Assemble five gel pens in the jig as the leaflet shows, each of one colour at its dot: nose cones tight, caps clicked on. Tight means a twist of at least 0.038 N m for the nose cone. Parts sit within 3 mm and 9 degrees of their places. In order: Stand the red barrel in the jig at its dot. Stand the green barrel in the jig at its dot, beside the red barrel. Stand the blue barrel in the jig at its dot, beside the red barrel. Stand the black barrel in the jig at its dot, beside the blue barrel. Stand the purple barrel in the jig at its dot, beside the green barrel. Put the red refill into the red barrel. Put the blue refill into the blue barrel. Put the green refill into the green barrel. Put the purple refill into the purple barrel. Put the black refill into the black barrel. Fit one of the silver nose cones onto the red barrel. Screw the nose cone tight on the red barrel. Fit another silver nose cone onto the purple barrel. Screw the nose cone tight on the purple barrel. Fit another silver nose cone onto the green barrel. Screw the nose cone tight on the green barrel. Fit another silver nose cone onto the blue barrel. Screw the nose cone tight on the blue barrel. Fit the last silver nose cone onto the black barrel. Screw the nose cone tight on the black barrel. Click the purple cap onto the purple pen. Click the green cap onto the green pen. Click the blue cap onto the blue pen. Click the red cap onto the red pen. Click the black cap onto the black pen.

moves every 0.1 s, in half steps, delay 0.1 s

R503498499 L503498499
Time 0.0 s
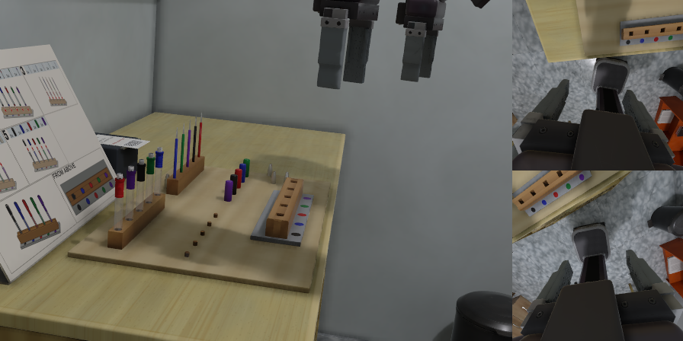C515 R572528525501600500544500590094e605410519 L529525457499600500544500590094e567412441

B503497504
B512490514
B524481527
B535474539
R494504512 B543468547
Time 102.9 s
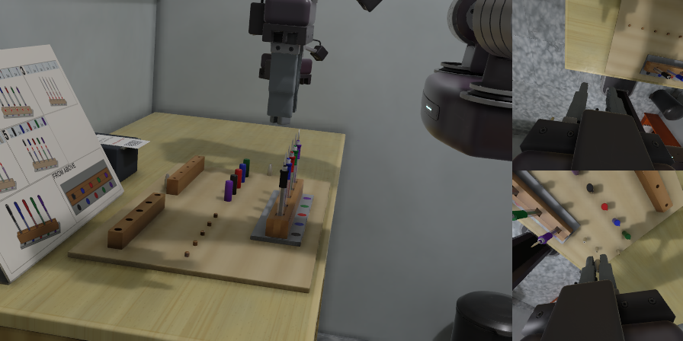C515 R517558561500600501422499562010e556441554 L510532436500600499517501598034e559429449

R510478397499464497500
R509484390498464499500
R510488388497464501500
R512488389496464498500
R512490394496464498500
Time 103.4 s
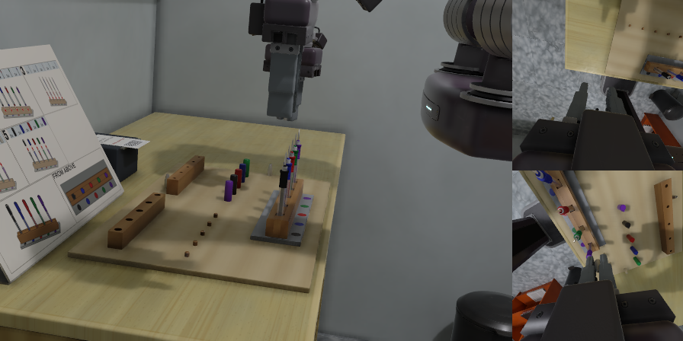C515 R519553534500600502406500534010e559438539 L510533436500600499517501598034e559429449

R511498409498470499500
R510508429498476499500
R506514458497486501500
R503518481
R503512495
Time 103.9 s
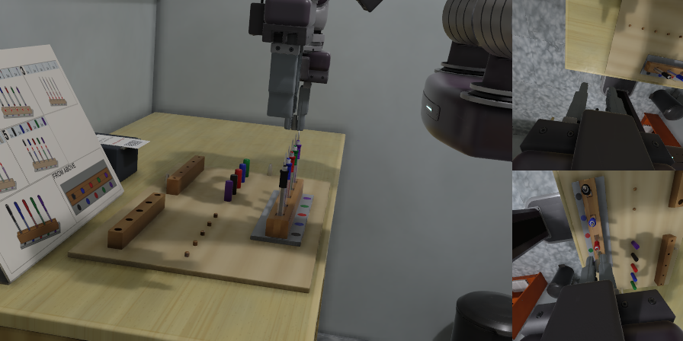C515 R521554515500600501401500514010e559441531 L510533436499600500517501598034e559429449

hold
R504500502
hold
hold
R502502501
R501506503
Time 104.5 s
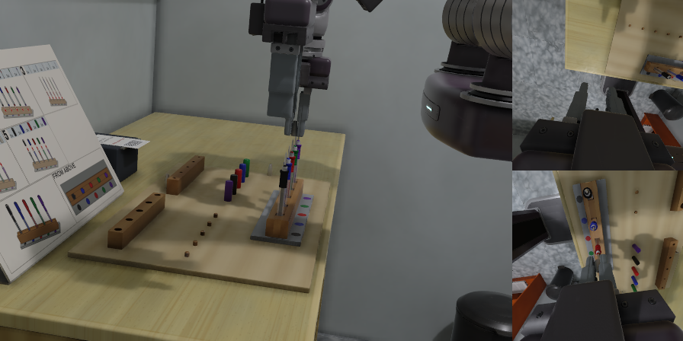C515 R521555515500600500401500514010e558441530 L510533436499600500517501598034e559429449

R501510503
R504510502
R504510502
R502510501
R502510501
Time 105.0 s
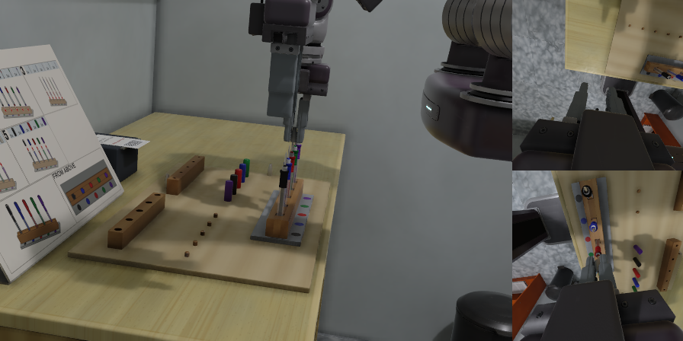C515 R521559515500600501401500514010e556443530 L510533436499600500517501598034e559429449

R502510501
R502510501
R502510501
R504510502
R504510502
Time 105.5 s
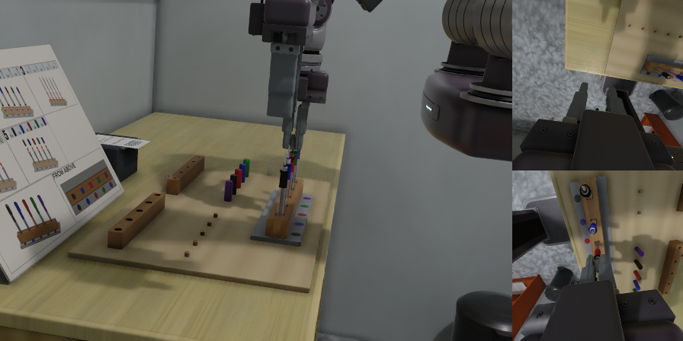C515 R521562515500600501401500514010e555445529 L510533436499600500517501598034e559429449

R504510502
R502510501
hold
hold
hold
R504500502500544500500
